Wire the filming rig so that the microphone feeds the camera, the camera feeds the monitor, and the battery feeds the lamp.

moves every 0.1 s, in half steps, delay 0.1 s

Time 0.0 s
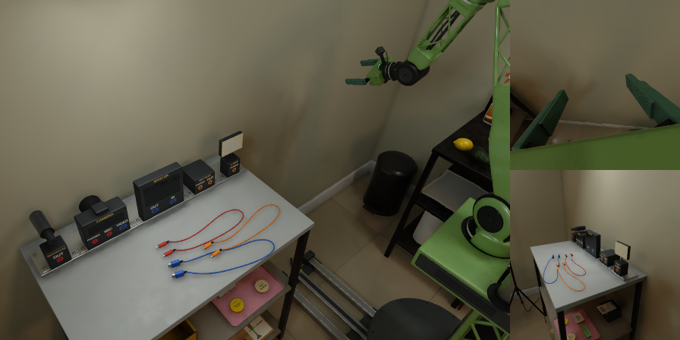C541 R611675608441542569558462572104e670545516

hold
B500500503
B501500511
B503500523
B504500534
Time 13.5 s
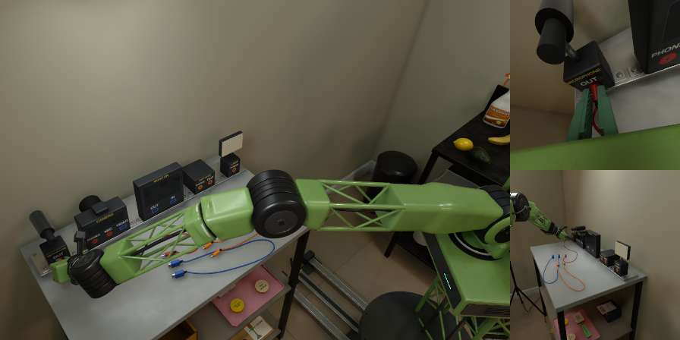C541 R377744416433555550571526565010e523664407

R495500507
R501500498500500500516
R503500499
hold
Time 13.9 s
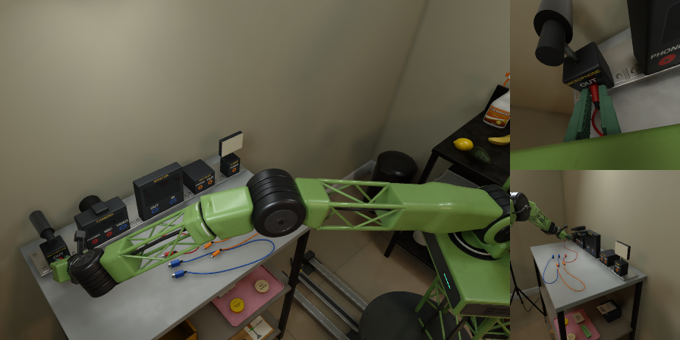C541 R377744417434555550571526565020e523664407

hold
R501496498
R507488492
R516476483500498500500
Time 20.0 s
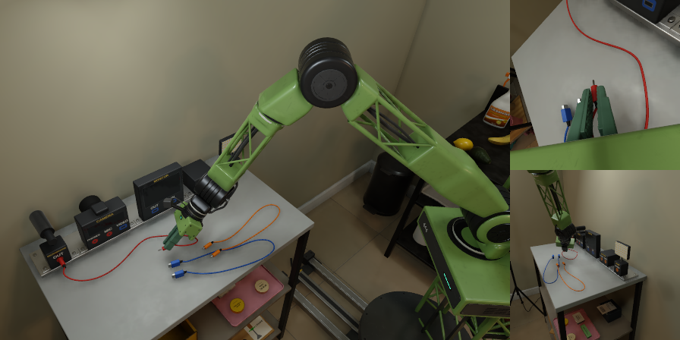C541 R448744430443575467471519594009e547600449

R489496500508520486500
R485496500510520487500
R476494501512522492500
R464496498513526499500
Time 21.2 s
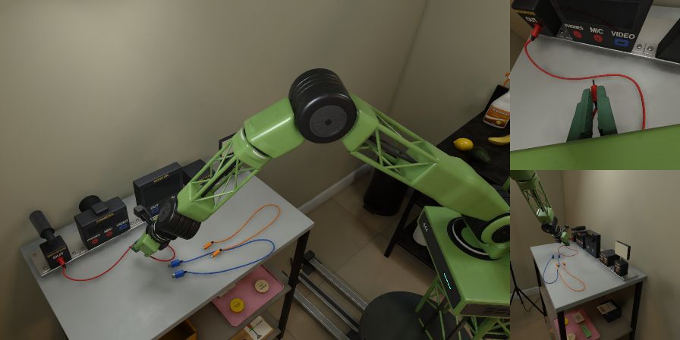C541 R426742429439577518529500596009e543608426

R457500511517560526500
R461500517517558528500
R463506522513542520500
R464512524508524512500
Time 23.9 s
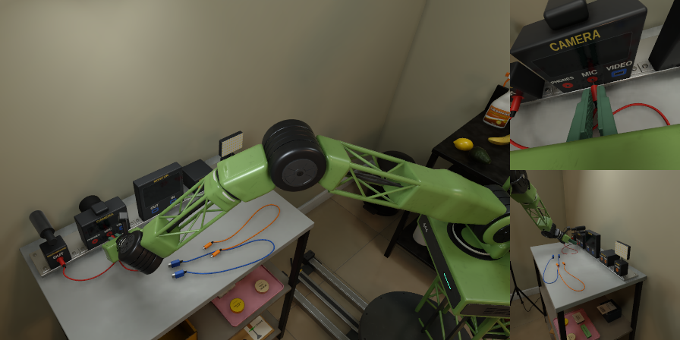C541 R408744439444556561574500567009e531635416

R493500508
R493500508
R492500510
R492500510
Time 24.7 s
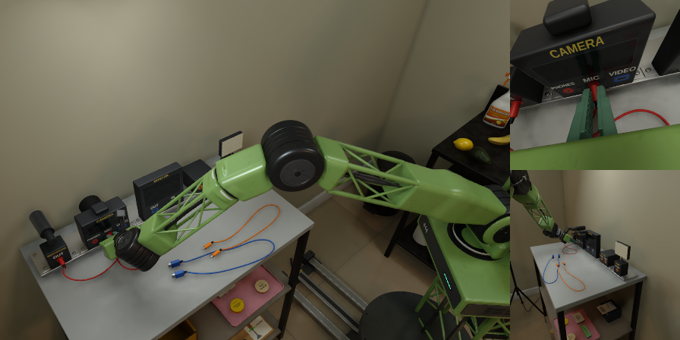C541 R405744441444557561574500567009e530636417

R487500516
hold
hold
R494498504
R501498498500500500517
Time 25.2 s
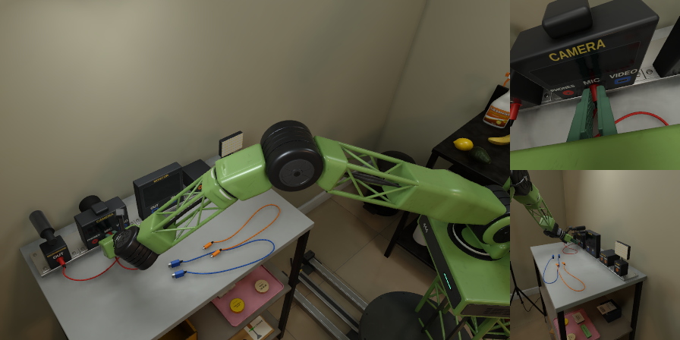C541 R405744442445557561574500568009e530637418

R503498499
hold
R500500500
R502498496
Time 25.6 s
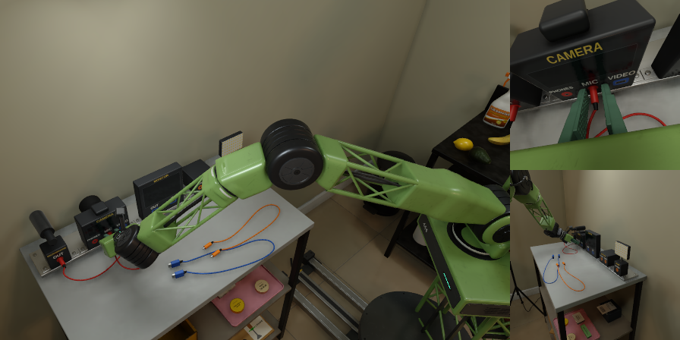C541 R405744443445557561574500567026e530636418

R507490492
R515478484500498500500
R526462474498490495500
R538456466499480487500
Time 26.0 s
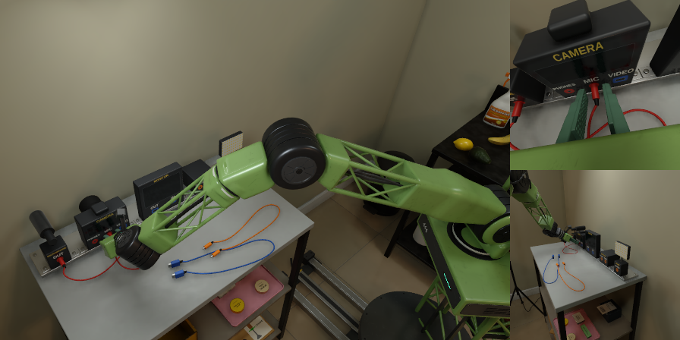C541 R407742440444557560573500568026e531633417

R550462473496464477500
R558480485495448470500
R566494503494440467500
R572504510493438469500
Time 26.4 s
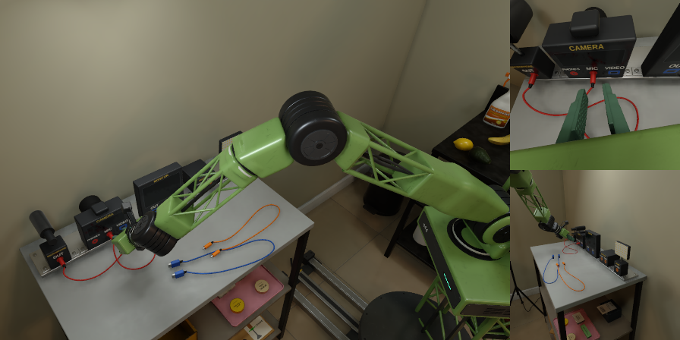C541 R417734435440567544553492584026e540615420

R576510516492442473500
R581508520491450479500
R586510522490458483500
R589510525491462485500
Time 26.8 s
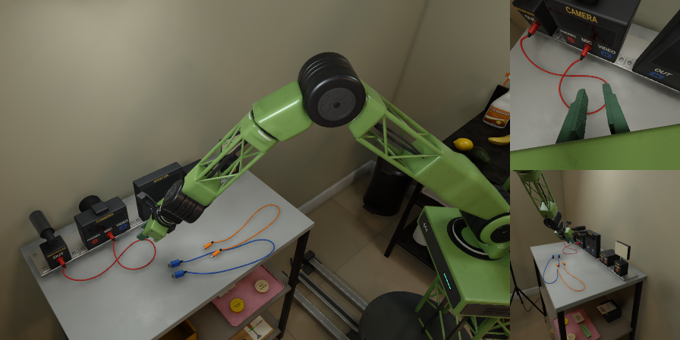C541 R432735437441579516512490599026e548600433

R591508526490466487500
R593510525489468489500
R593510527490468494500
R591510526488468497500
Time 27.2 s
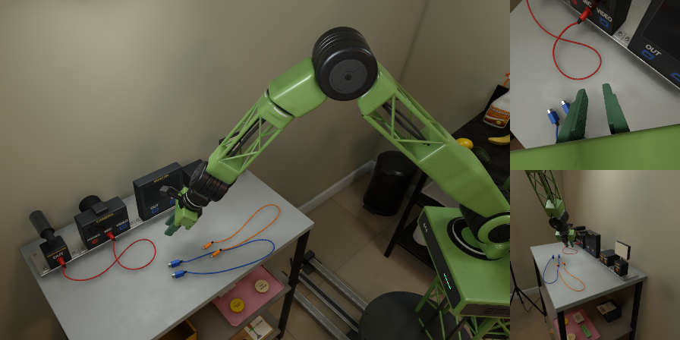C541 R451736442447585496486496599026e555590444

R584508521486464503500
R574504519484460507500
R567504516482460512500
R565502515482462518500
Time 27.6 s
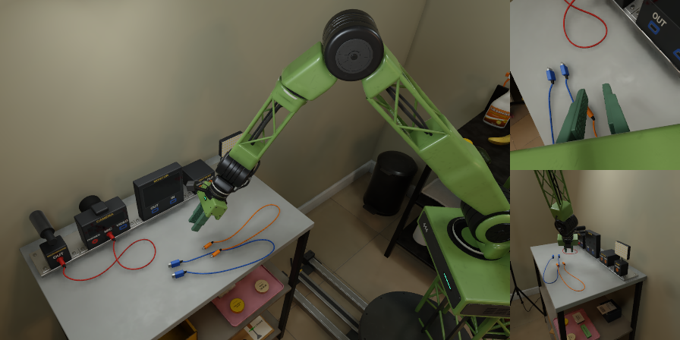C541 R468737446450582474461504592026e559586457

R564498517483464526500
R563504515484466530500
R562516512484468534500
R545526505488478530500
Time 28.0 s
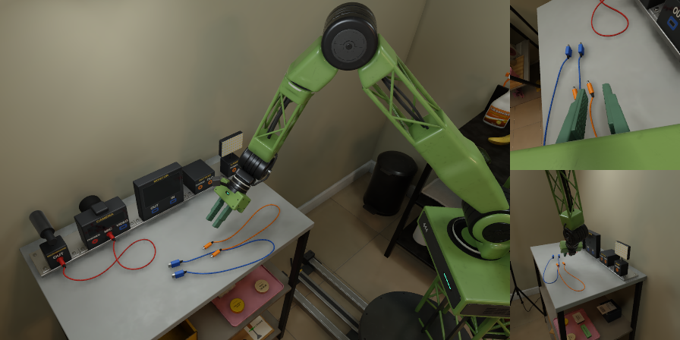C541 R483737449446569451437505577026e560587471

R518530499494490515500
R499524493
hold
hold
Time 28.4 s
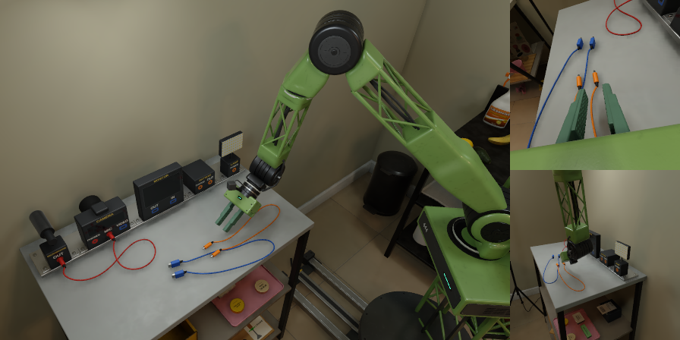C541 R488742449443559442429500570026e556594477

R500500500
hold
hold
hold
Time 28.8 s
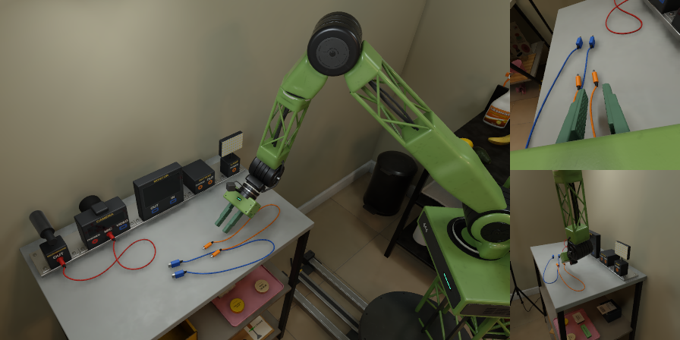C541 R488743449443559442429500570026e555595478

R501498498
hold
hold
hold
R494506493
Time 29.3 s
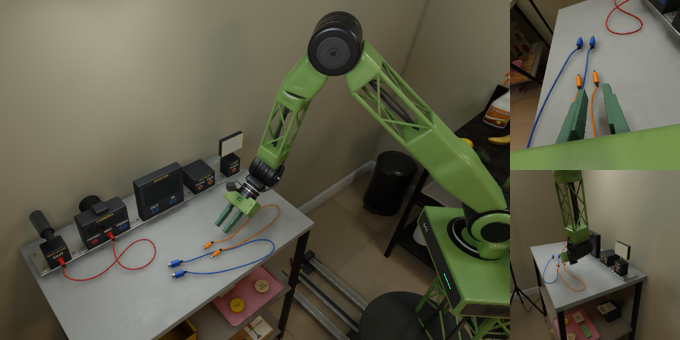C541 R488743449443559442429500570026e556595477

R488510487
R475520477497500501500
R465528469
R466534467
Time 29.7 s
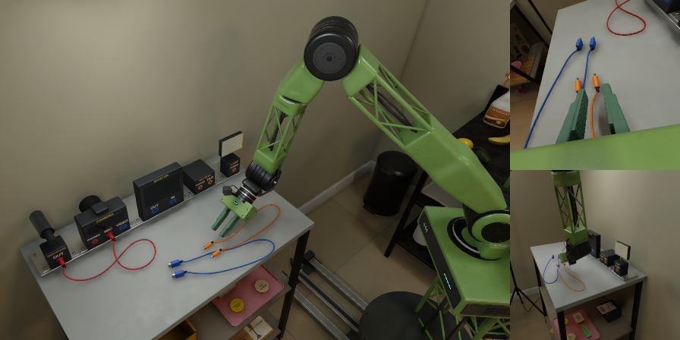C541 R484746445443558442429501570026e553597475

R473530472
R482526482
R487522488
R495508496
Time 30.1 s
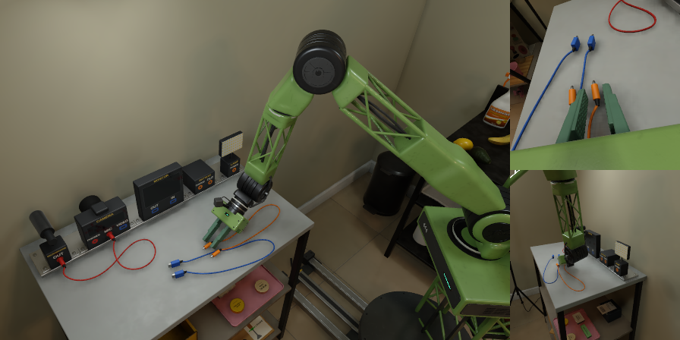C541 R479752440443558442429501570026e547604471

R497506497
hold
R499506497500500500474
hold
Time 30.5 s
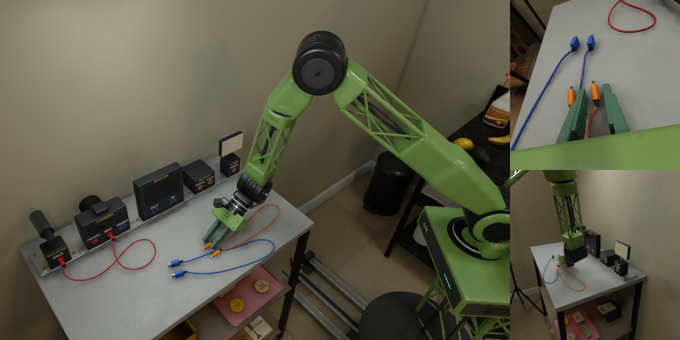C541 R478752440442558442429500570026e547605471

hold
hold
hold
R498502499
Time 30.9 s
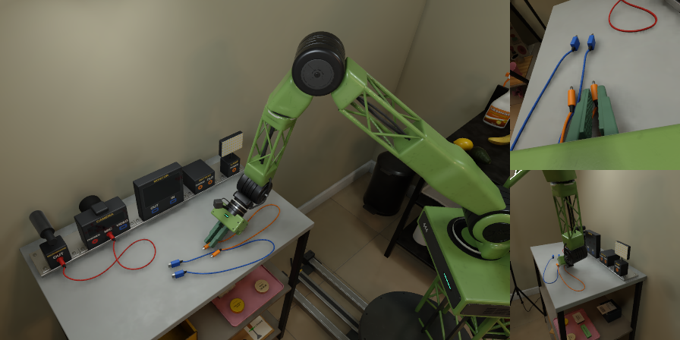C541 R478753440442558442429500570011e546605470

hold
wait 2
R500488500
R501472503502502496500
R506458511505508483500
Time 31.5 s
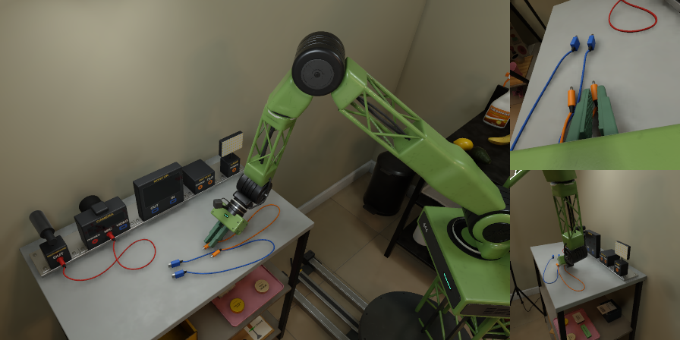C541 R478752440443558442429500570010e547604470

R513454522509514467500
R517468533514522460500
R519484538516526461500
R518496540517528464500
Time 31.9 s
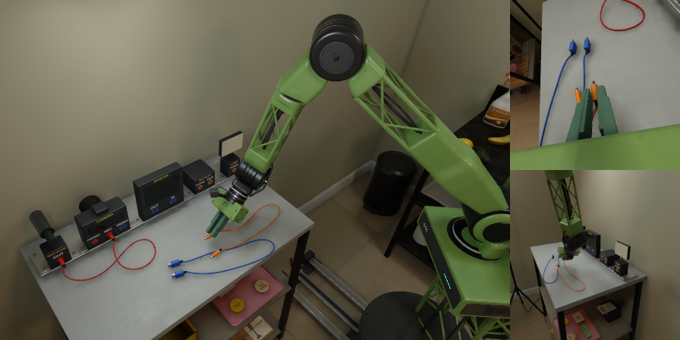C541 R481744444450571451438509578010e556592467

R520498547521532470500
R523504550523536475500
R527506556522536479500
R529506566522538483500
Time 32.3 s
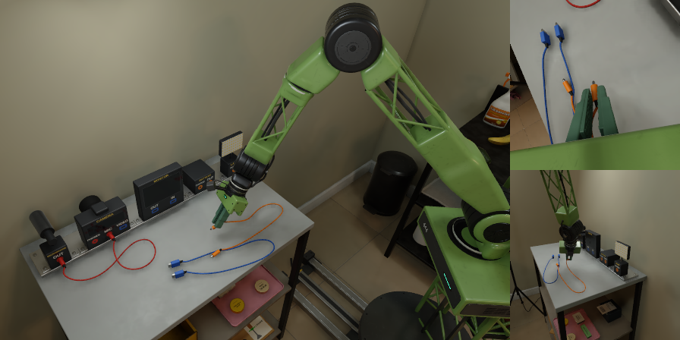C541 R485743454459587473460510591010e561584463

R531504573523538486500
R534502576522538489500
R535502579522536494500
R537504580522536494500
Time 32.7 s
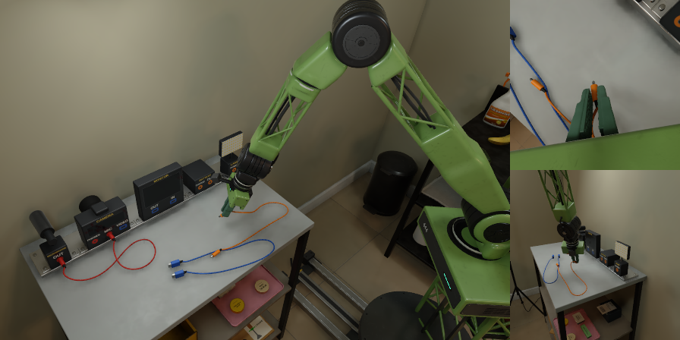C541 R490744467464593494484500599010e565581463

R536504577523538496500
R534502576522538500500
R532502571523536503500
R526502563525534508500
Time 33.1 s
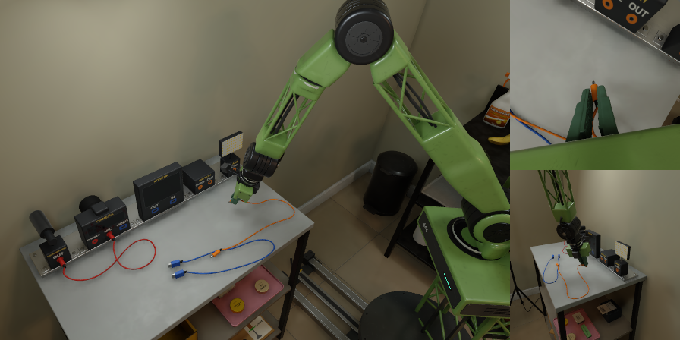C541 R498743485469593521515483597010e566580464

R522500552526532511500
R521498549526530515500
R518498551523528522500
R517496548519526527500
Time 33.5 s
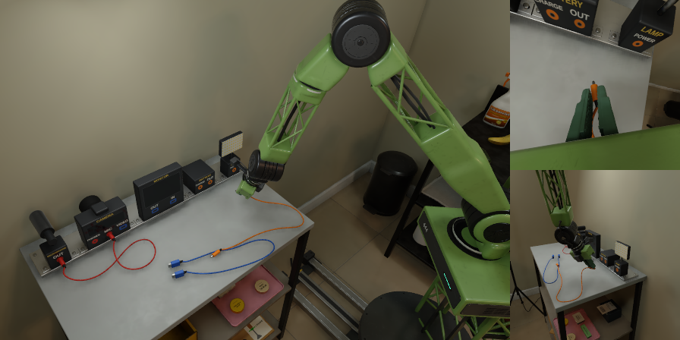C541 R502743496470586542536470588010e564582463

R515496547518524531500
R509498551515522536500
R503500555512520544500
R497500555508516540500
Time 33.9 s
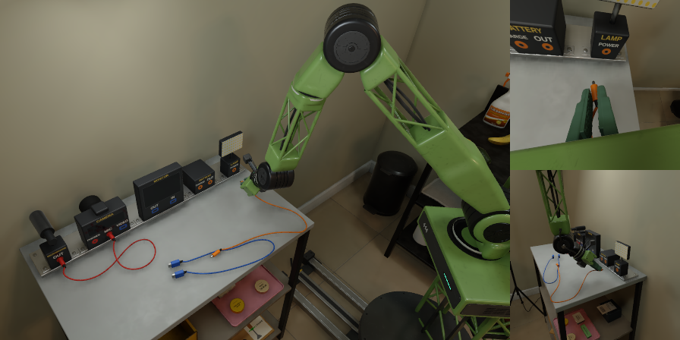C541 R506742508461569561561470573010e560586465

R489508549504510527500
R480512544502506516500
R478512534
R484508519
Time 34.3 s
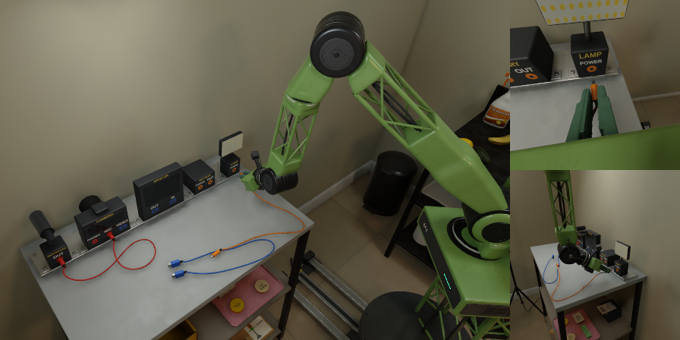C541 R504743520453557567572482567010e555593472

hold
hold
hold
R499500502
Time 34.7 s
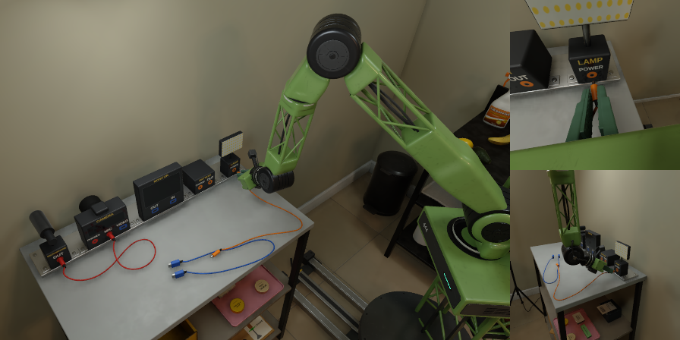C541 R501744522452557567573482567010e555595474

R496500505
R495500507499502502500
R495500507
R494500504
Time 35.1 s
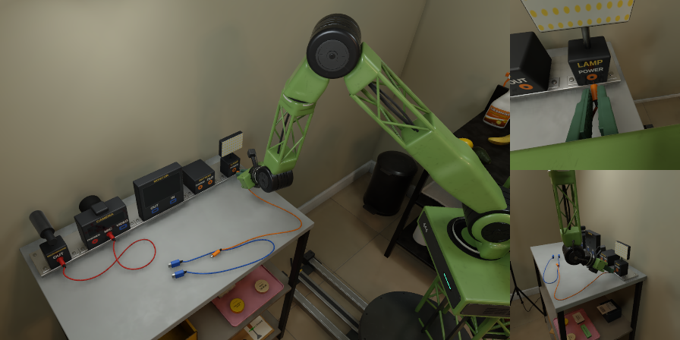C541 R501744523453557567573483566010e555595475

R493500506
R493500508
R494500509
R493500506
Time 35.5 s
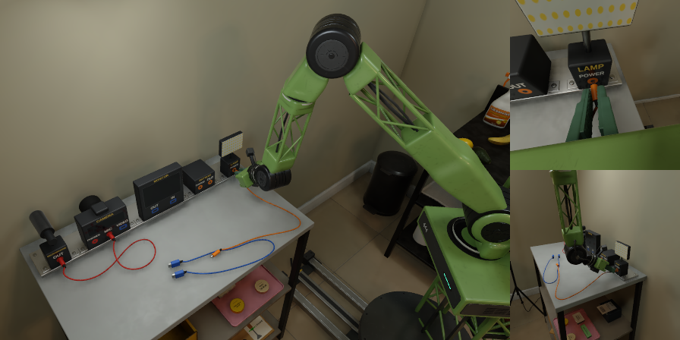C541 R499744524453557567573483566010e554595476

R493500508
R490500509
R491502511
R488502513
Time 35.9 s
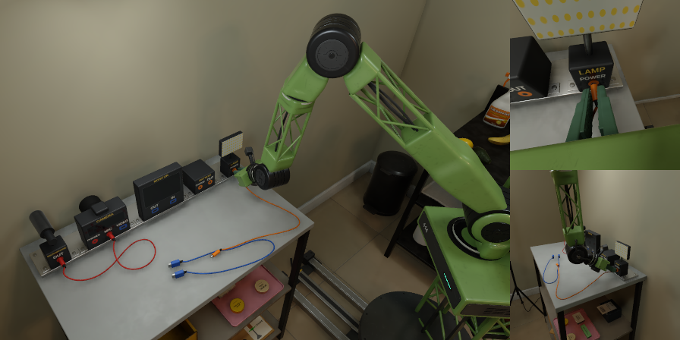C541 R498744525453557567573483566010e555595476

R488502514
R488502514
R487502516
R484502517
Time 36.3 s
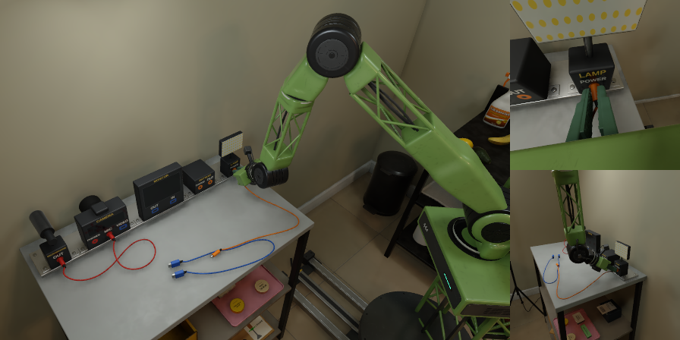C541 R498744526453558567573483566010e555596477

hold
hold
hold
R493500508
R500500500501500503516
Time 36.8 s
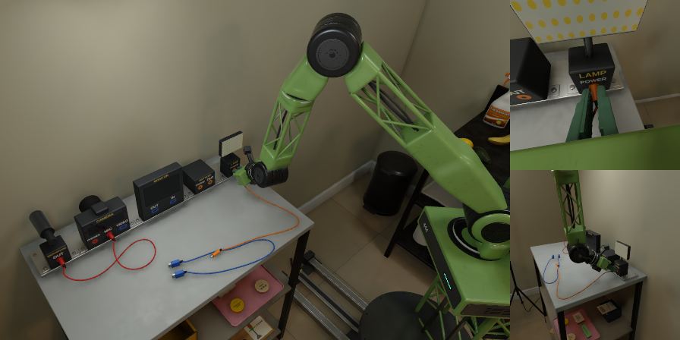C541 R498744526453558567573483566010e555595477

R503500499500500500500
hold
hold
R501498498
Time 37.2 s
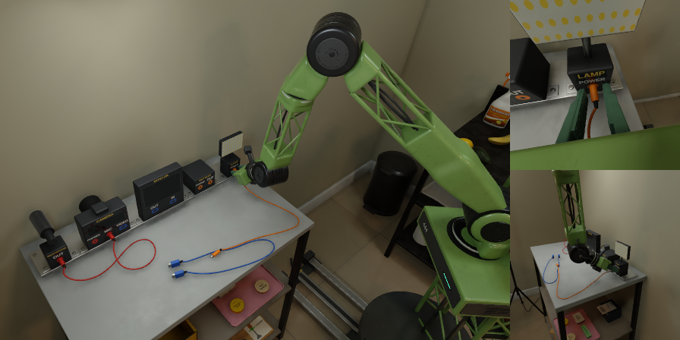C541 R498744526453558566573483566026e555595477

R508488490
R516476483
R526464467498496488500
R531460456495490474500
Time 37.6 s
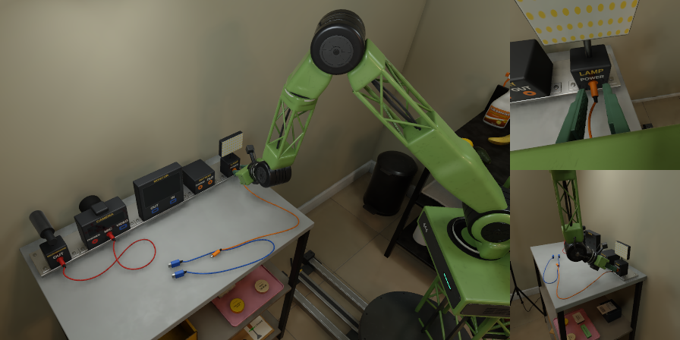C541 R500741523454559566573483566026e557593475

R525470454490486466500
R516488461487482462500
R511498463487480462500
R508498460485478468500
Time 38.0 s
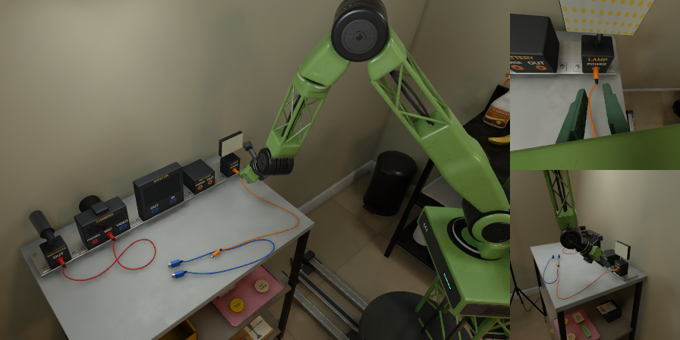C541 R505736514463573557558471576026e566581470

R502502458480476475500
R499506461479474478500
R499506459480474481500
R496506451478472485500
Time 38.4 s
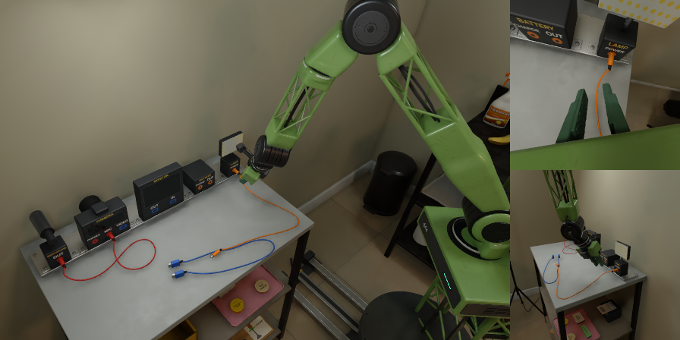C541 R506736505469586540538473588026e570576470

R495506442476468490500
R495506433476464495500
R494506424477462497500
R494506420477462499500
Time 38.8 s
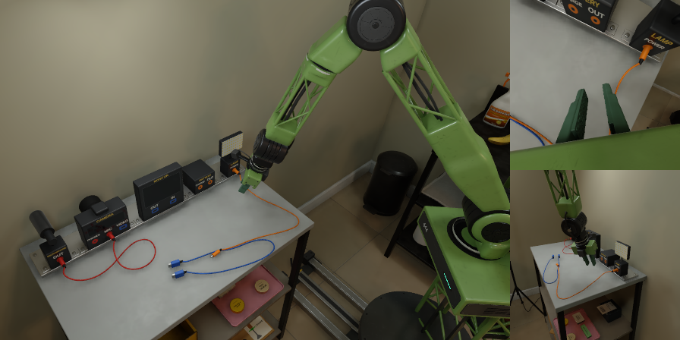C541 R504737492468593518513486598026e573574470

R494506420477462499500
R493504422477462504500
R493502422477462508500
R493502426476462512500
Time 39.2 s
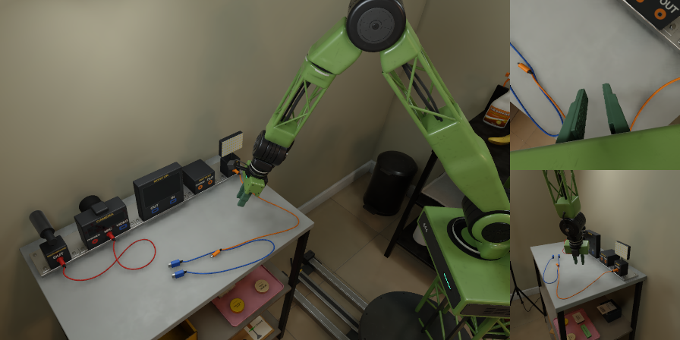C541 R503738475466594493486502599026e572574469

R493502437476462516500
R493500448478464521500
R494498450479468526500
R493500448482470529500
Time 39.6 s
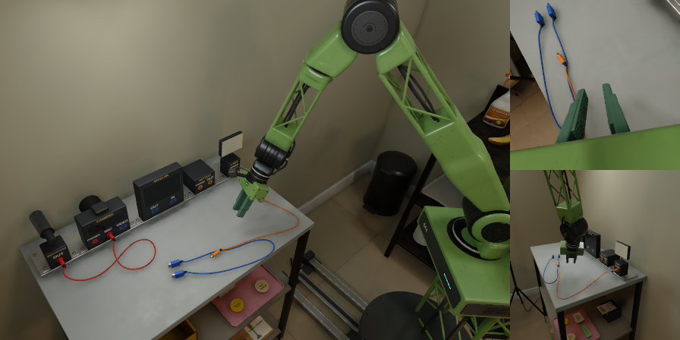C541 R501738461459585468459513590026e570576471

R491500449484472534500
R489500446485472537500
R486508443488474540500
R483518441492478540500
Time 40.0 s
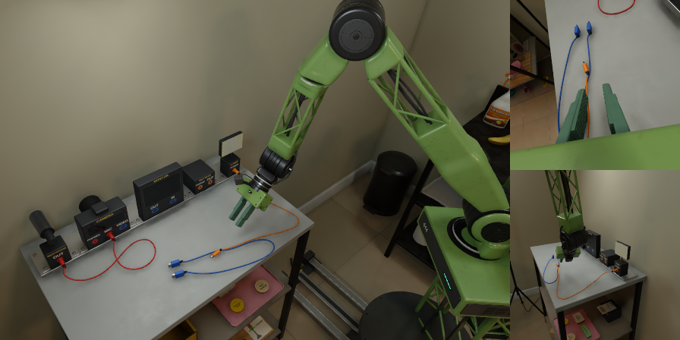C541 R498738450447569450438509578026e565582474

R483526456496488526500
R486528475498496510500
R494518489
hold
